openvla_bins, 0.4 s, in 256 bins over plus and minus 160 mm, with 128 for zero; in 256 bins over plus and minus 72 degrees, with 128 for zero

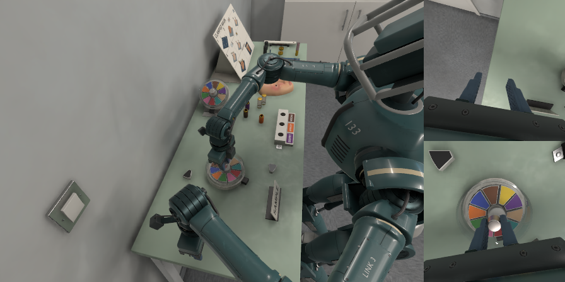R 46 85 937, 13 60 79, 49 -73 48, 23. L -27 265 647, 9 68 73, 26 -72 64, 47. Base. Camera 1620, -9 -68 -73

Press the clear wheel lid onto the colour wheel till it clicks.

131 127 134 124 126 129 31 128 128 128 128 128 128 110 128 128 128
